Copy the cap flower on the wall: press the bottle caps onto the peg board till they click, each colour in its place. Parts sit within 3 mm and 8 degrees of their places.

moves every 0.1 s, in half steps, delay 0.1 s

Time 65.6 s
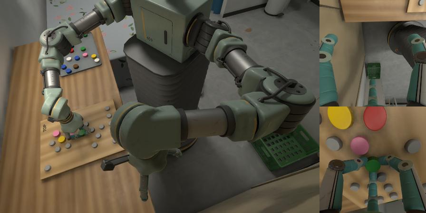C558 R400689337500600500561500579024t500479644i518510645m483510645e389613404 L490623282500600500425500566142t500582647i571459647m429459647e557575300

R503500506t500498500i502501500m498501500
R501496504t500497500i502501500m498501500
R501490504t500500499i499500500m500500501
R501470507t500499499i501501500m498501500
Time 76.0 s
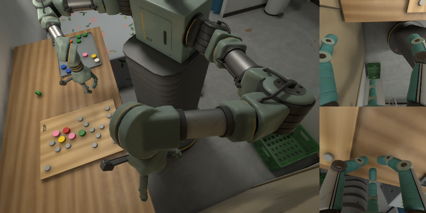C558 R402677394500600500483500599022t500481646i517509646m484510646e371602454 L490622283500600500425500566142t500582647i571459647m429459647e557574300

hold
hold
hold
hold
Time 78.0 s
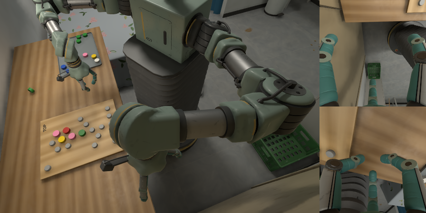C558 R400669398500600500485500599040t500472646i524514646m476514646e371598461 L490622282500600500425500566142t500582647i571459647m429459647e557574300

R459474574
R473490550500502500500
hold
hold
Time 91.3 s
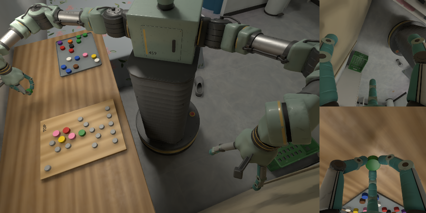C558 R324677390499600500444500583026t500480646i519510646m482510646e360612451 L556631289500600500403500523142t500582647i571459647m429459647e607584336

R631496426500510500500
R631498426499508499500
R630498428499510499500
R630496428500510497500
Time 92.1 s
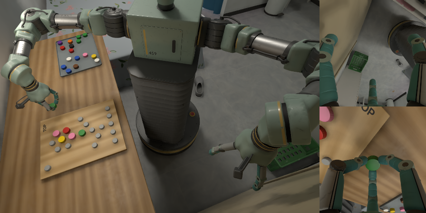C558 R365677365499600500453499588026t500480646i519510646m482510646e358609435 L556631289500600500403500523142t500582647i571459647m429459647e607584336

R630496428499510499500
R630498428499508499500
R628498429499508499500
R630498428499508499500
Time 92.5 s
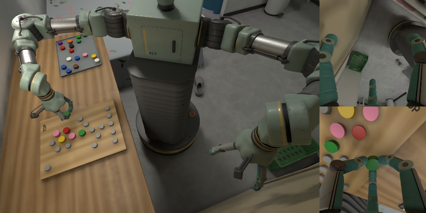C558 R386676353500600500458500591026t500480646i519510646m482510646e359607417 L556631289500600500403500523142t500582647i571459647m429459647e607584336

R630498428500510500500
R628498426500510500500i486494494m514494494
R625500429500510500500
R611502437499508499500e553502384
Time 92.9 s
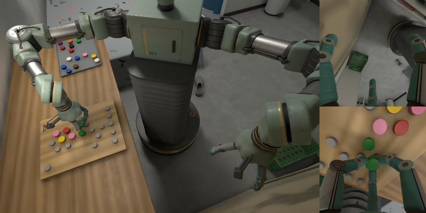C558 R407677341499600501462499593026t500480646i518511646m482511646e365606395 L556632289500600500403500523142t500582647i571459647m429459647e607584336

R591506451499508499500e545500411
R562506467e536506436
R533506485e521508464
Re509504486
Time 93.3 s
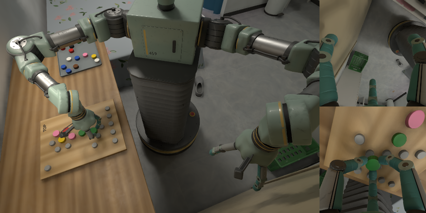C558 R419678333500600500466499594026t500480646i518511646m482511646e371607383 L556632289500600500403500523142t500582647i571459647m429459647e607583336

hold
hold
hold
hold
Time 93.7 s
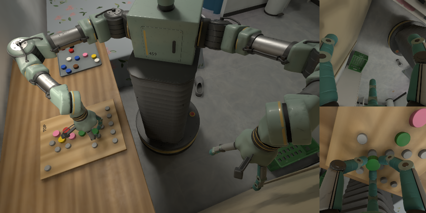C558 R420678333500600500466500594026t500480646i518511646m482511646e371607383 L556632289500600500403500523142t500582647i571459647m429459647e607584336

hold
hold
R499500501
R497500503
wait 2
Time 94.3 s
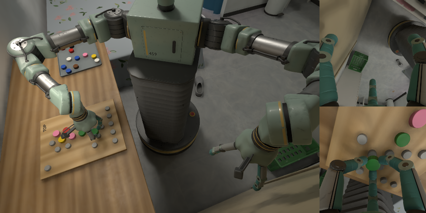C558 R419678333500600500466500594026t500480646i518511646m482511646e371607383 L556632289500600500403500523142t500582647i571459647m429459647e607584336

hold
R503512500
R504526499
R504538499
R503538500
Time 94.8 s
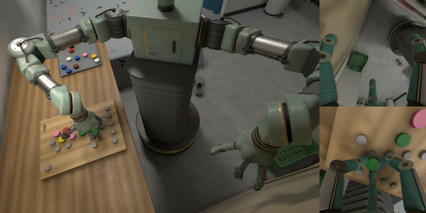C558 R420681333500600500466500594026t500480646i518511646m482511646e372609383 L556632289500600500403500523142t500582647i571459647m429459647e607584336

R501532501
R501526501
R500518503
R500512503
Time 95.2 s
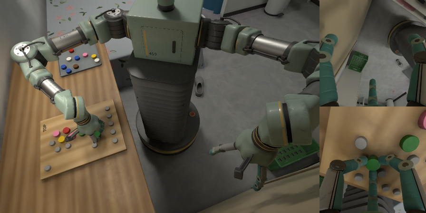C558 R420687333500600500466500594026t500480646i518511646m482511646e372612382 L556632289500600500403500523142t500582647i571459647m429459647e607584336

hold
hold
hold
R501504501t500513494i482490491m518490490
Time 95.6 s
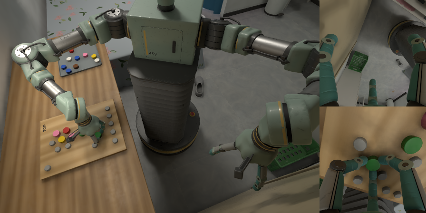C558 R420688333500600500466500594026t500480646i518511646m482511646e372612382 L556632289500600500403500523142t500582647i571459647m429459647e607584336

R501508501t500525486i468482478m532482477
R501514501t500536474i457476459m543476458
R500516503
R500522503t500534475i457476459
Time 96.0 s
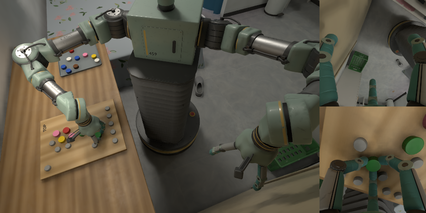C558 R420689333500600500466500594023t500482644i518511645m484511645e372613382 L556631289500600500403500523142t500582647i571459647m429459647e607584336

R498526504t500533476m542475460
R498526504t500533477i458475460m541475461 L499498501
hold
hold
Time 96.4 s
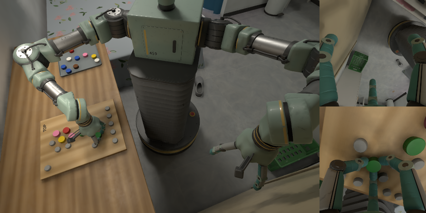C558 R420689333500600500466500594023t500482644i517511645m484511645e372613382 L556631289500600500403500523142t500582647i571459647m429459647e607584336

R498516504t500526484i465479473m534479473
R498508504t500510496i486492494m514492494
R498504504t500499500i500500501m500500501
R498500504t500498500i501501500m499501500
R498498504t500497500i502501500m498501500
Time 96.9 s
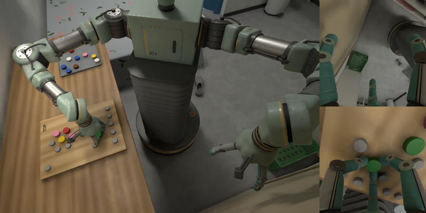C558 R420689333500600500466500594027t500480644i519512646m482512646e372613381 L556632289500600500403500523142t500582647i571459647m429459647e607584336

R498490504t500501500i499500500m501500500
R498472507t500498500i502501500m499501500
R495450513i502501500m499501500
R479436539500504500500t500498499
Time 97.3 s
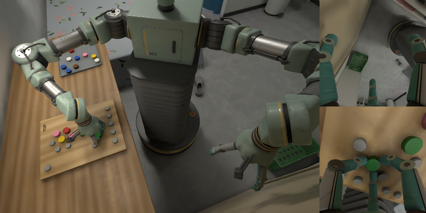C558 R420686333500600500466500594031t500478645i520513646m480513646e372611382 L556632289500600500403500523142t500582647i571459647m429459647e607584336

R461432572500508500500t500499500m498501500
R442450604500516500500t500497501i502501500m497501500
R431468622500522500500t500496502i503501501m496501501
R425486631500524500500
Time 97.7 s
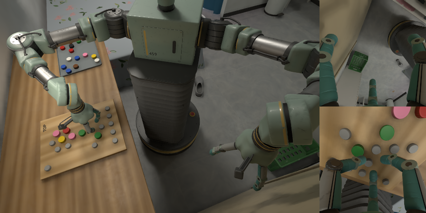C558 R412677347500600500472500596036t500475645i522514646m478514646e364607398 L556631289500600500403500523142t500582647i571459647m429459647e607584336

R425494631500526500500t500497501
R425496631500526500500
R426498632500526500500
R426498632503526500500m499500500
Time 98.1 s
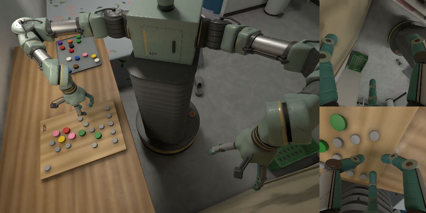C558 R399677368500600499487501599040t500472646i524514646m476514646e358609425 L556631289500600500403500523142t500582647i571459647m429459647e607584336

R425498633503526500500
R426498632501526501500
R426498632500526500500
R426498632500526500500
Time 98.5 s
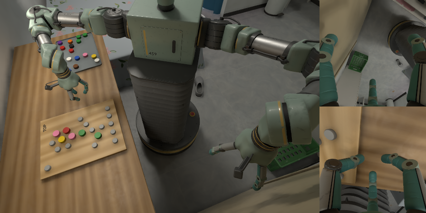C558 R387677390500600500502500600040t500472646i524514646m475514646e361613455 L556631289500600500403500523142t500582647i571459647m429459647e607584336

R426498632500526500500
R425498633501526501500e576514648
R425498633501526501500e583508638
R426496632501526501500e585504620
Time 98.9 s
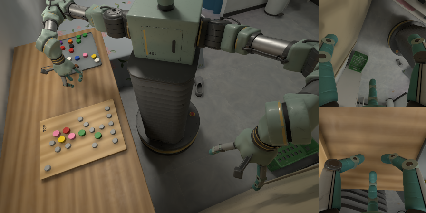C558 R375677411500600499516500599040t500472646i524514646m475514646e373616482 L556631289500600500403500523142t500582647i571459647m429459647e607584336

R426498632501526501500e584494605
R426498632501526501500e581488589
R426498632501526501500e575488575
R426496632500526500500e569488562
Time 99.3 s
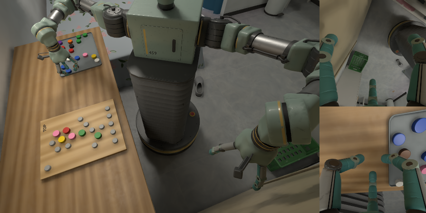C558 R362677433500600500531500595040t500472646i524514646m475514646e387615499 L556632289500600500403500523142t500582647i571459647m429459647e607584336

R426496632500526500500e561490550
R425498633500526500500
R425498633501526501500
R426498632501526501500
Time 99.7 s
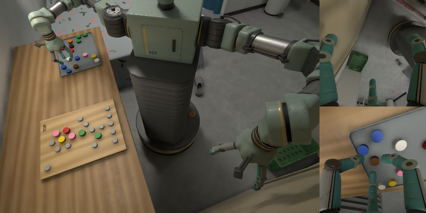C558 R352677451501600500543500590040t500472646i524514646m475514646e395614505 L556631289500600500403500523142t500582647i571459647m429459647e607583336

R426498632501526501500e524488516
R425498631501526501500e508494506
R426498632501526501500e500498500
R427500629501526501500e492498494
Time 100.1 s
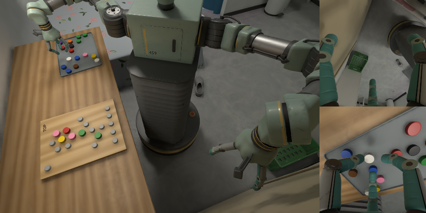C558 R338677476501600500557500582040t500472646i524514646m475514646e399611508 L556632289500600500403500523142t500582647i571459647m429459647e607584336

R431506622501526501500e482500487
R443516603501522501500e476510484
R459522577501518501500
R477518546
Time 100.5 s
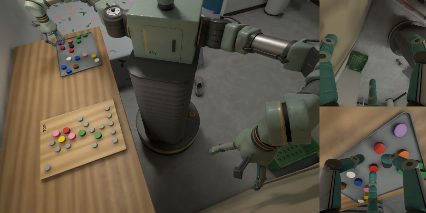C558 R328679493501600500567500574040t500472646i524514646m475514646e396612506 L556631289500600500403500523142t500582647i571459647m429459647e607584336

R491508522501506501500
hold
hold
hold
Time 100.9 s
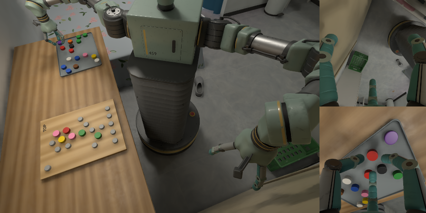C558 R326680496500600500569500572040t500472646i524514646m475514646e395613505 L556631289500600500403500523142t500582647i571459647m429459647e606584336

hold
hold
R503498500
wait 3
R504516502
R506534500
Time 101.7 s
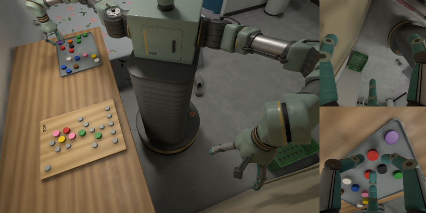C558 R326681496500600500569500572040t500472646i524514646m475514646e395613505 L556631289500600500403500523142t500582647i571459647m429459647e606584336

R506548500
R504550502t500503500i497498500m503498500
R501540501t500504500i496497500m504498500
R501528501m504498500
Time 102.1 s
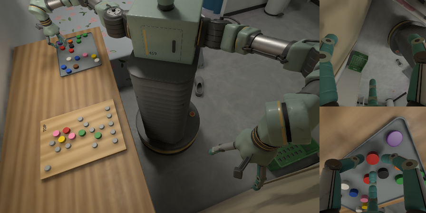C558 R327688496500600500569500572038t500473646i523514646m476514646e395618505 L556631289500600500403500523142t500582647i571459647m429459647e606584336

R501516501t500504500i496497500m504498500
Rt500504500i496498500m504498500
Rt500504500m504498500
R503496500t500501500i497498499m503498499
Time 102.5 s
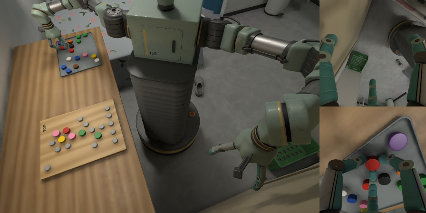C558 R327691496500600500569500572029t500478647i519511647m480512647e395619505 L556631289500600500403500523142t500582647i571459647m429459647e606584336

Rt500505498i492495496m508495496
R501492501t500509496i487492493m512493493
R501474501t500510495m512493493
R502454496m511494495e503478503
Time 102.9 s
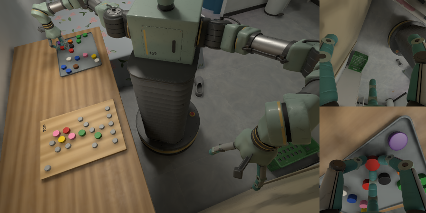C558 R327691496500600500569500572026t500478646i518510646m482510645e395619505 L556631289500600500403500523142t500582647i571459647m429459647e606584336

R509432472e505468506
R516422444
R524432409
R530452386500498500500
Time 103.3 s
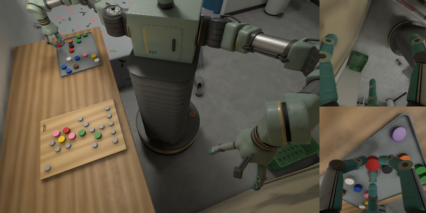C558 R328680488500600501569500572026t500479646i518510646m482511646e396613506 L556631289500600500403500523142t500582647i571459647m429459647e607583336

R534474369e485494490
R534488364e474506481
R535496362499498499500e467516473
R534496361e461518468
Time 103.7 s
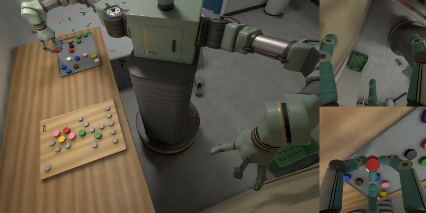C558 R334677466500600501569500573026t500479646i518510646m482511646e393613503 L556632289500600500403500523142t500582647i571459647m429459647e607584336

R535496362
R534498364
R535498362500498500500
R535498362e438516434
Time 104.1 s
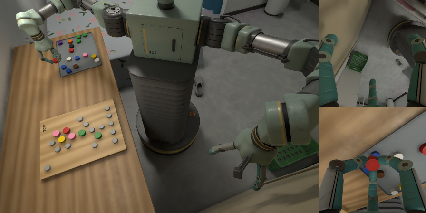C558 R338677446500600501568499573026t500479646i518510646m482511646e387614499 L556631289500600500403500523142t500582647i571459647m429459647e607583336

R534496361
R535496362497498500500
R534496364
R535498362e438504405
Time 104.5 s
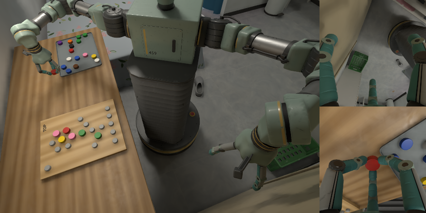C558 R344677421500600500567500574026t500479646i518510646m482511646e375616484 L556631289500600500403500523142t500582647i571459647m429459647e607583336

R535498362500498500500e437498392
R535496362e441496385
R535496362500498500500
R534496364
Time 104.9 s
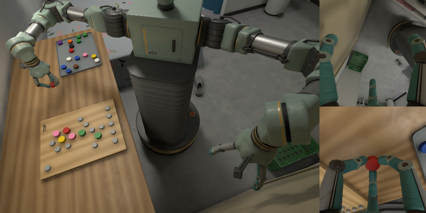C558 R349677398500600501567499575026t500479646i518510646m482511646e365616466 L556631289500600500403500523142t500582647i571459647m429459647e607583336

R534496364499498501500i489492494
R535496362
R535496362
R535496362499498499500
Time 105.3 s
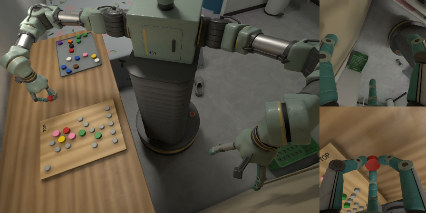C558 R355677375500600501566500575026t500479646i518510646m482511646e359611445 L556631289500600500403500523142t500582647i571459647m429459647e607583336

R535498362
R535496362
R535498362499498501500
R534496364
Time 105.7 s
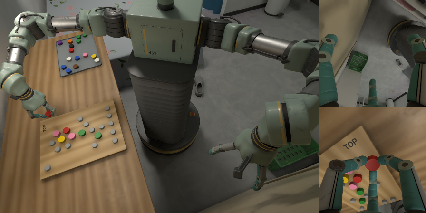C558 R360677352500600501565499576026t500479646i518510646m482511646e358608422 L556631289500600500403500523142t500582647i571459647m429459647e607583336

R534498367499498501500e530490359
R534500372e537492367
R529504393
R522506419499498501500
